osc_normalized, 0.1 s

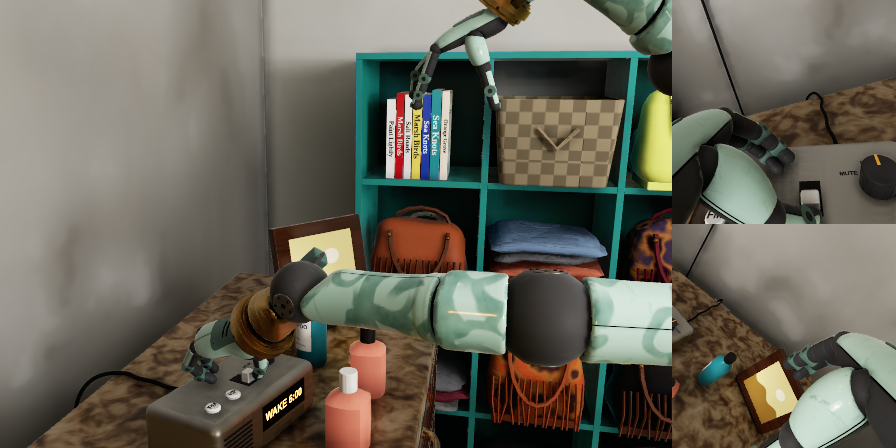R 450 -73 1121, 0 0 -100, 100 0 0, 81, tips 13 -10 103, 18 89 104, 3 90 105. L 630 170 827, 17 -55 -82, -95 -31 1, 40, tips 13 -14 105, 18 -66 106, 4 -66 105. Camera 252 734 1155, 40 -89 -23, -91 -41 0

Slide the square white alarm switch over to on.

[-0.005, -0.002, 0.000, 0.000, 0.000, 0.000, -1.00, 0.000, 0.000, 0.000, 0.000, 0.000, 0.000, 0.000, 0.000, 0.000, -0.004, -0.003, -0.005, 0.000, 0.000, 0.000, 0.01, 0.000, 0.000, 0.000, 0.000, 0.000, 0.000, 0.000, 0.000, 0.000]
